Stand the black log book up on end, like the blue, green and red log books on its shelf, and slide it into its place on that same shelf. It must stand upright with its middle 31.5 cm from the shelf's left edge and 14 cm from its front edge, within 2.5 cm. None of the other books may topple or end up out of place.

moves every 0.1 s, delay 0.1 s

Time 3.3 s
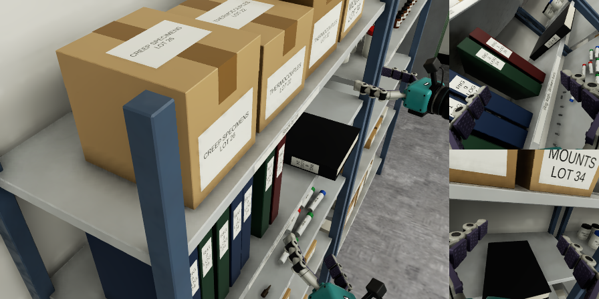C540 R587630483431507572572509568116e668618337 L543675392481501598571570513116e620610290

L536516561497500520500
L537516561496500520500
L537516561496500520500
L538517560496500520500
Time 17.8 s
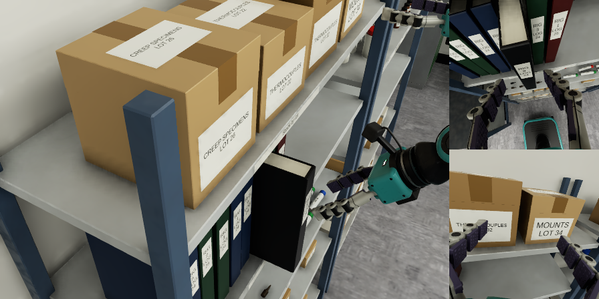C540 R591584474431507572572509568116e667618337 L548642393440573534550501586070e617613271

L502537499500500500460
L501549498
L501558498500500500460
L500561499500500500483
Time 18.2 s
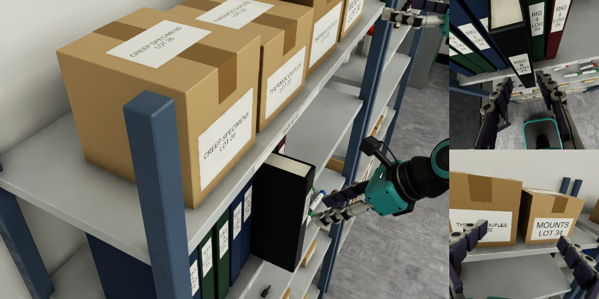C540 R591584474431507572572509568116e667618337 L548652393440572534550501586032e618613269

L493553504
L485541509
L477525513
L473512515
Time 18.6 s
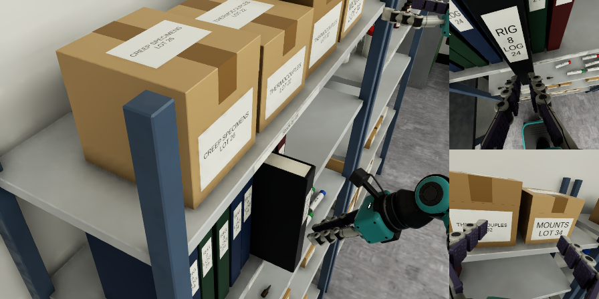C540 R591584474431507572572509568116e667618337 L546669394440572534550501586015e618613271

L472504515
L470502517499499499500
L470499517
L471499517
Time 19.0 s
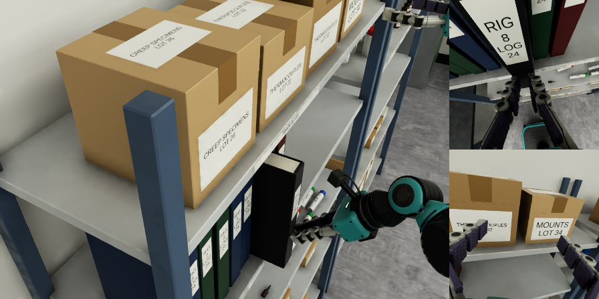C540 R591584474431507572572509568116e667618337 L538673399440572534550501586015e616611280

L470499516
L471498516
L472498515501501501500
L474498514
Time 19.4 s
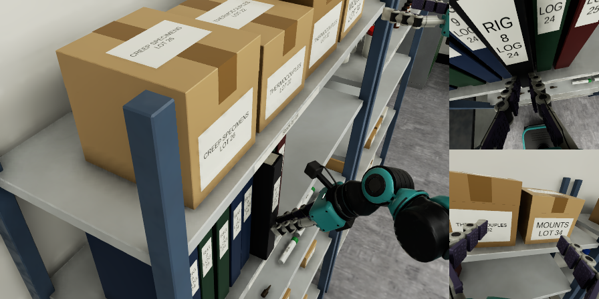C540 R591584474431507572572509568116e667618337 L528673405440573533550501587015e613609289

L481498510
hold
hold
hold
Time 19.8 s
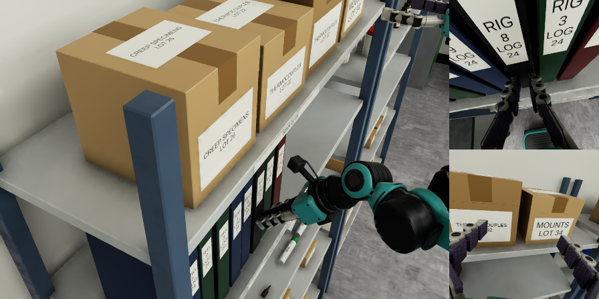C540 R591584474431507572572509568116e667618337 L522673409440573534550501586015e610609295

hold
hold
L507496495500500500540
L515493490500500500540
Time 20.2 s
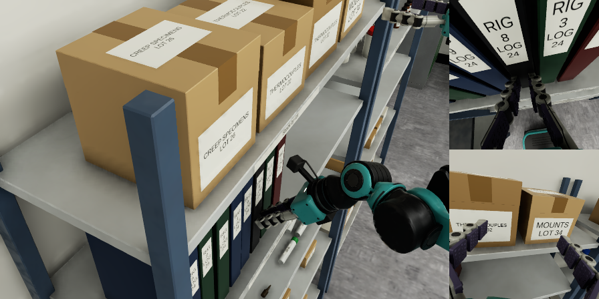C540 R591584474431507572572509568116e667618337 L521673409440573534550501586015e610609295

L528489483500499500540
L538486476500499500540
L544484473500500500540
L545484472500500500540
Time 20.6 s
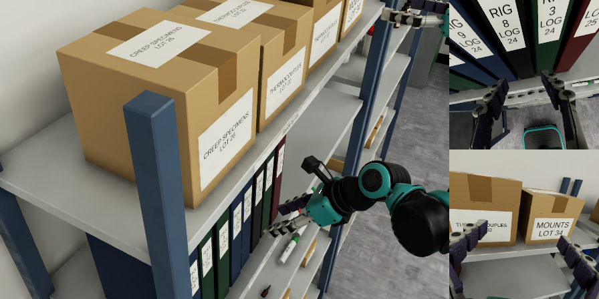C540 R591584474431507572572509568116e667618337 L529670404440573533550501587063e613609289

L539486476500501500540
L531488480500500500521
L520492487
L511495493500500500500
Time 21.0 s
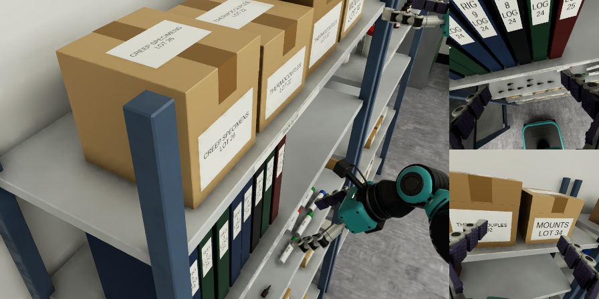C540 R591584474431507572572509568116e667618337 L541666397440572534550501587116e617611277

hold
hold
hold
hold
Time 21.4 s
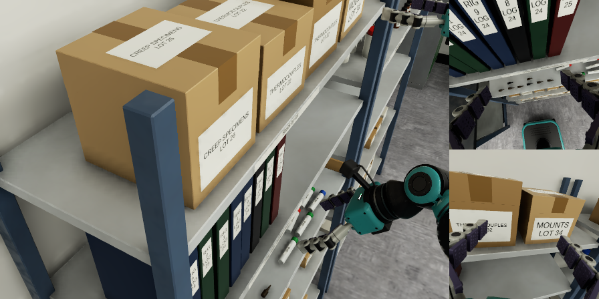C540 R591584474431507572572509568116e667618337 L543665396440572534550501587116e617612274

hold
hold
hold
hold
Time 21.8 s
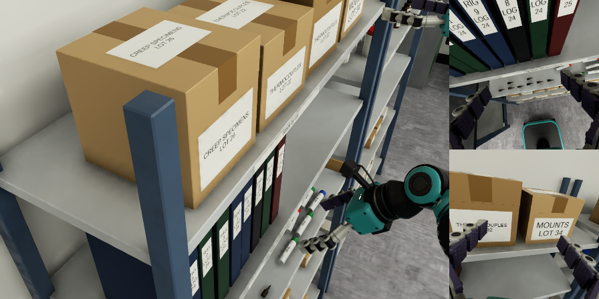C540 R591584474431507572572509568116e667618337 L543665396440573534550501587116e617612274

hold
hold
hold
hold
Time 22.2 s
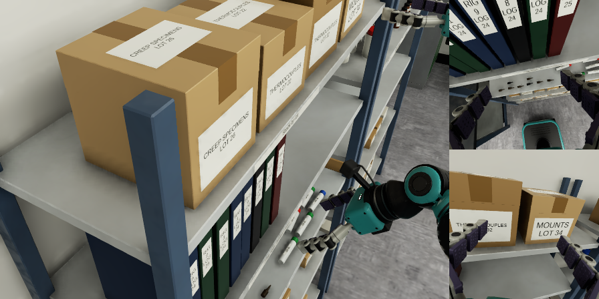C540 R591584474431507572572509568116e667618337 L543665396440573534550501587116e617612274

done
